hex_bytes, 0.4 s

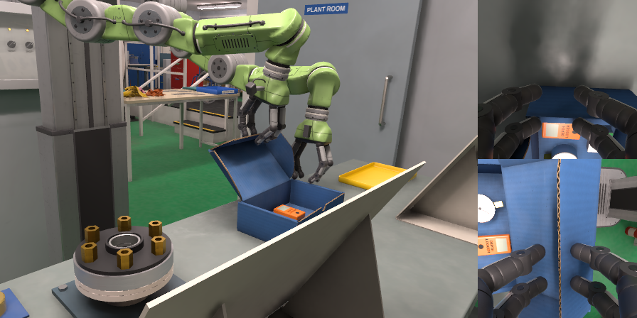R 53 192 906, -21 97 16, -76 -26 59, 23, tips 19 -19 147, 18 21 147, -18 21 147, -18 -19 147. L 195 306 953, -9 99 -12, 80 0 -60, 30, tips 18 23 146, 18 -23 147, -18 -24 147, -18 24 147. Base. Camera 1269, 1 27 96, 100 -5 0

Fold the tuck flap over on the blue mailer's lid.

80178B81D89A7FD7FEB758007C38028008597F68008617F88007BA7FE800800800800800800C368008008008008008008008107EB800800800800800800
